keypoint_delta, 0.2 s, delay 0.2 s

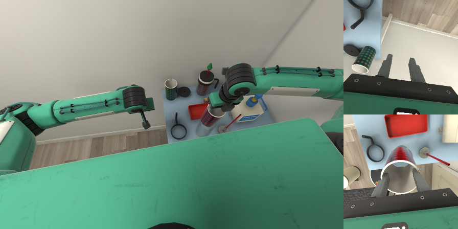R 195 498 284, -1 100 9, 98 -1 19, 54. L -138 566 321, -7 94 33, -98 0 -19, 38. Base. Camera 801, 0 89 46, 100 0 0

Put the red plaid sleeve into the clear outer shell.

R502509499495499499504499501 L500500500 B500500500
